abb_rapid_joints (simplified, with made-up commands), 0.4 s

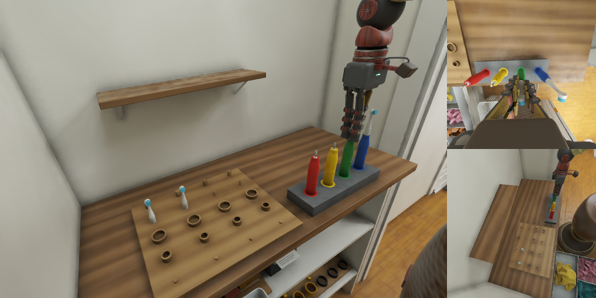R joints 12 -14 29 114 -1 50 -1, 412 -84 175, -1 -1 -100, -18 -98 1, 11. Torso joints 183. Base. Camera 220 510 432, 70 -54 -47, -64 -76 -7
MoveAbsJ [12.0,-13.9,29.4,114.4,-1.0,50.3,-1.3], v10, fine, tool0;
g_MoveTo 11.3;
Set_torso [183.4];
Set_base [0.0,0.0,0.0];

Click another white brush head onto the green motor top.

MoveAbsJ [12.1,-13.8,29.7,114.6,-1.0,49.6,-1.3], v20, fine, tool0;
g_MoveTo 0.3;
Set_base [0.0,0.1,0.0];
